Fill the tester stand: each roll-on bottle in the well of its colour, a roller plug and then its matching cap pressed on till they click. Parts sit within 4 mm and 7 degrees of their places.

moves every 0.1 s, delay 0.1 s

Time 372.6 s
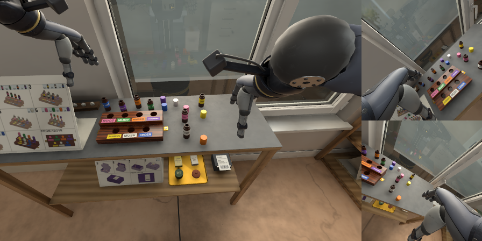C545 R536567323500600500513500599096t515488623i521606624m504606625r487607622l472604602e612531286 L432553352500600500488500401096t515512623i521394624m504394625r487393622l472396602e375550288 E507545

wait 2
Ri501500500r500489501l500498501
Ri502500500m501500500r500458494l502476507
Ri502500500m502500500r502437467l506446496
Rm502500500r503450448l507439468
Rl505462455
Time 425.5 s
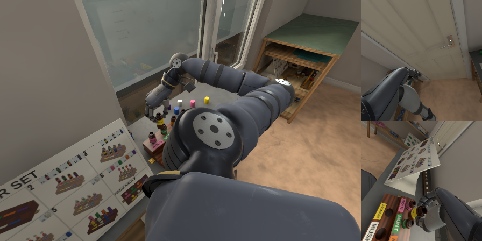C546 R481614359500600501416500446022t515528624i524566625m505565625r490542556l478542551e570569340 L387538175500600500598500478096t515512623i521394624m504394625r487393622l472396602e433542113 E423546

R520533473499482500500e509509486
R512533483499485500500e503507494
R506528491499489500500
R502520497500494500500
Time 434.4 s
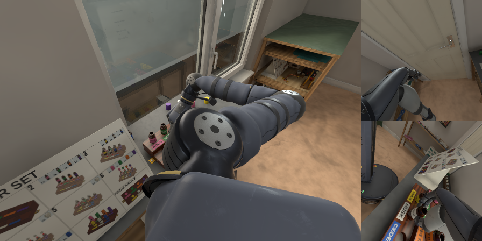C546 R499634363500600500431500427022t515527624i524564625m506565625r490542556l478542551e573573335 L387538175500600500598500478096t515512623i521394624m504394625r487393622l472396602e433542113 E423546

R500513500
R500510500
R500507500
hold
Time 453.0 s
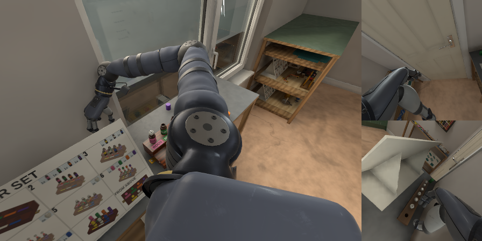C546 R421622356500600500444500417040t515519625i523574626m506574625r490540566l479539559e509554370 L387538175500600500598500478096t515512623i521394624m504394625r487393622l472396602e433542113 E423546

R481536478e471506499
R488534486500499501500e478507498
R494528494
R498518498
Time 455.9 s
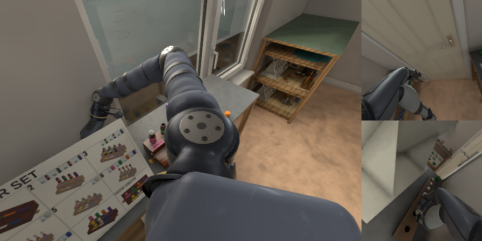C546 R415639347500600500445500417011t515534624i524558625m506561625r490540560l479540554e496556369 L387538175500600500598500478096t515512623i521394624m504394625r487393622l472396602e433542113 E423546

R530460509500501500500t502515495i498492497m500491496e543496501
R537467512t502517494i498491497m500490496r500501498l500501499
R541473513499501499500t502519493i498489496m500490495l500501499
R545480514499501499500r500501499
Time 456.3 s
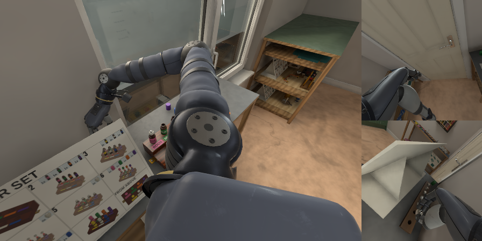C546 R429620352499600500443500418011t515533624i524559625m506560625r490542557l478541552e519554369 L387538175500600500598500478096t515512623i521394624m504394625r487393622l472396602e433542113 E423546

R547487515500502500500r500502499l500501499
R548493515500502500500e548514485
R549498516500503499500
R549500516499508499500
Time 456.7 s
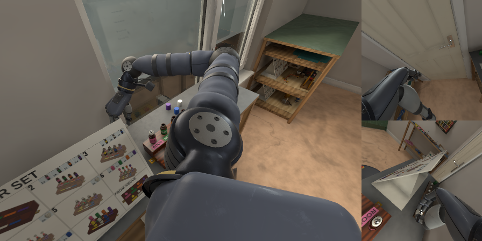C546 R447615358499600500441500419011t515533624i524558625m506560625r490543556l478542551e535558365 L387538175500600500598500478096t515512623i521394624m504394625r487393622l472396602e433542113 E423546

R550500516500513499500
R549501515500514499500t502517495i498491497m499491497e546511470
R546502514500514500500t502519494m499490496
R537505511500512500500t502520493i498490496
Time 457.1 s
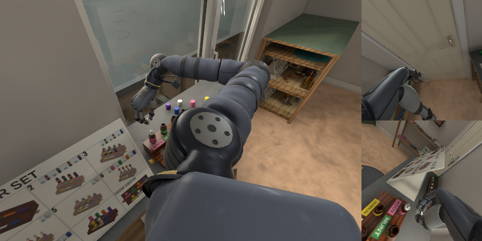C546 R471615365500600500427500432011t515533624i524558625m506560625r490543555l478542551e560564351 L387538175500600500598500478096t515512623i521394624m504394625r487393622l472396602e433542113 E423546

R527508509500509499500t502517494i498491497m500491496
R514509505t501514495i498492497m500492496
R504508502
R500505501500500500500m500493497
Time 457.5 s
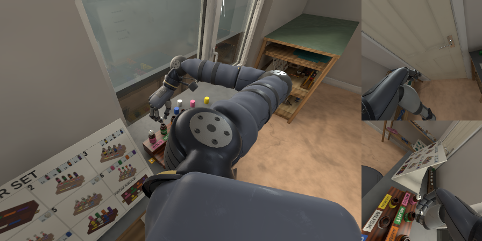C546 R481619368500600500420500440011t515533624i524558625m506560625r490543555l478542551e565564346 L387538175500600500598500478096t515512623i521394624m504394625r487393622l472396602e433542113 E423546

Ri499493497
hold
hold
R499505500t502521493i498490497m500490496
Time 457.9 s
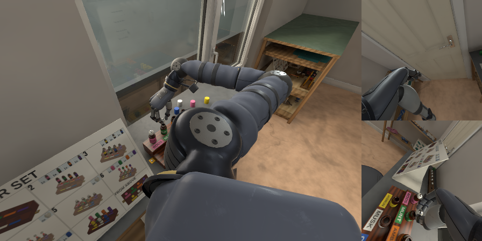C546 R481619368500600500420500440011t515533624i524558625m506560625r490543555l478542551e565565346 L387538175500600500598500478096t515512623i521394624m504394625r487393622l472396602e433542113 E423546

R499510501t503523491i497489496m500489495
R500511502t503524491i497488496m500488494
R500511501m499488494
R500511500
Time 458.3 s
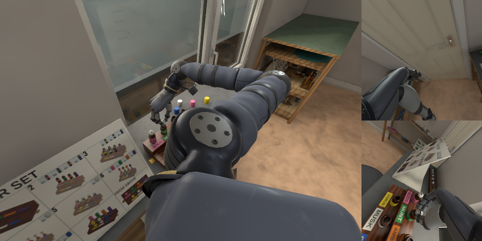C546 R481623369500600500420500440010t515534624i524558625m507560625r490543555l478542551e565565346 L387538175500600500598500478096t515512623i521394624m504394625r487393622l472396602e433542113 E423546

R501512500
R501512500e500505499
R501515500t503527489i497487495m500488495
R501514501t503530487i497487494m500487494
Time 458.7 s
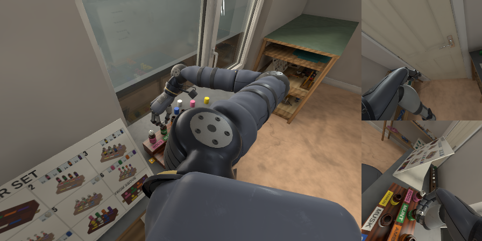C546 R480626369499600500420500440010t515533624i524556625m505559624r490543555l478542551e564566348 L387538175500600500598500478096t515512623i521394624m504394625r487393622l472396602e433542114 E423546

Rt504534485i497486494m500486495
hold
hold
R502509502t502526490i498489496m500490497
R502507502t501509498i499496499m500496499
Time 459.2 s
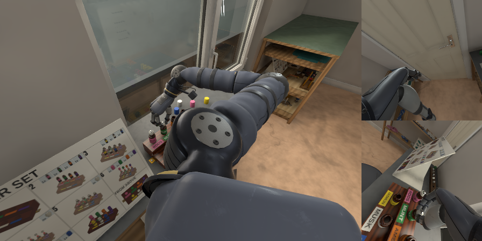C546 R480626370499600501420500440009t516533624i523556625m506558623r490543555l478542551e564566348 L387538175500600500598500478096t515512623i521394624m504394625r487393622l472396602e433542114 E423546

R501504501t500499500i500501500m500500499
R501502501t500498500i500502500m500502500
R501500501t500497500i500503500m500503500
R501497501t500496500i499504500m500504501
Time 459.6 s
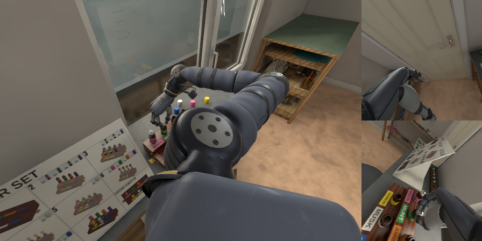C546 R481626369500600500420500440014t516530625i524559625m506560623r490543555l478542551e564566347 L387538175500600500598500478096t515512623i521394624m504394625r487393622l472396602e433542113 E423546

R501486500t499489500i500515500m500514502r500498504l501498504
R499474499500499500500l500499503
R489464495500494500500m500508501r500498507l501498506
R477461490500489500500r500499504l500499503e482495517
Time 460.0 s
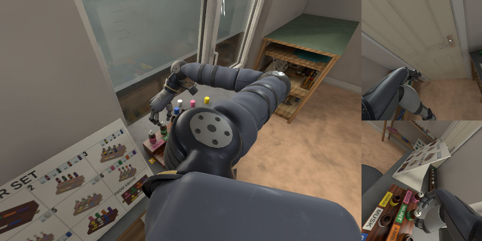C546 R480619369500600500421500439037t515520625i524572625m506573625r490541559l478541554e563564348 L387538175500600500598500478096t515512623i521394624m504394625r487393622l472396602e433542113 E423546

R464470486500487500500r500500504l500500503e471494525
R454483482500486499500r500500502l500500502e461492530
R449493480500487499500r500500502e456491530
R448498479499489500500r500500502
